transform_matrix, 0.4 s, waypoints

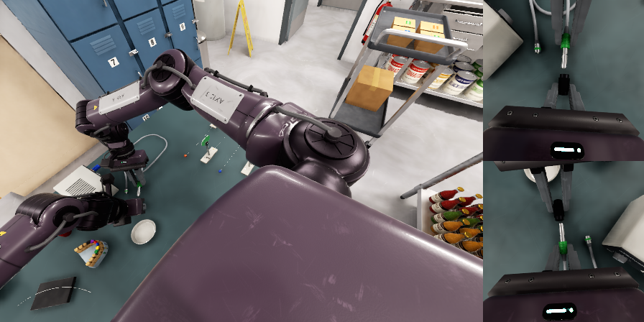R 571 -127 29, -24 28 -93, 75 66 0, 15. L 505 -58 16, 25 -29 -93, -75 -66 1, 21. Base. Camera 94 -62 612, 28 -48 -83, -86 -51 0
right matrix: -0.613 0.752 -0.243 0.571 0.699 0.659 0.278 -0.127 0.369 0.000 -0.929 0.029; gripper: 0.015
left matrix: 0.615 -0.749 0.247 0.505 -0.692 -0.662 -0.287 -0.058 0.378 0.005 -0.926 0.016; gripper: 0.021
base: 0.000 0.000 0.000

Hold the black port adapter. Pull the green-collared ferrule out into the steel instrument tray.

right matrix: -0.613 0.751 -0.244 0.571 0.698 0.660 0.278 -0.128 0.370 0.000 -0.929 0.044; gripper: 0.000
left matrix: 0.615 -0.750 0.244 0.504 -0.694 -0.662 -0.284 -0.058 0.374 0.005 -0.927 0.015; gripper: 0.000
